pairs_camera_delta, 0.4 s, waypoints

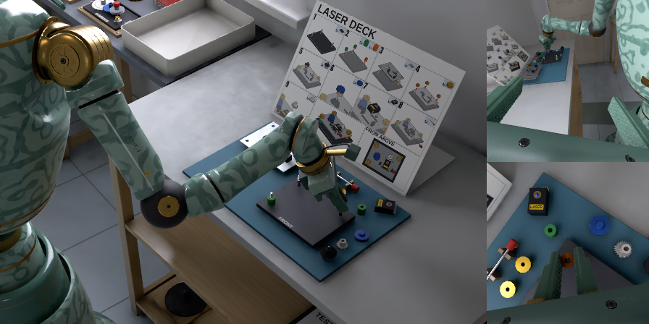R 205 85 1642, 48 67 57, -1 66 -75, 17. L -467 -324 1814, 72 59 -36, -68 70 -21, 110. Base. Camera 1195, 0 -76 -65

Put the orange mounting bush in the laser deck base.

R: position x=-2 y=+2 z=+2 rotation rx=+0.1 ry=+0.0 rz=+0.0 grip=-17 | L: position x=+1 y=+0 z=+0 | base forward=+0 left=+0 turn_left=+0.0
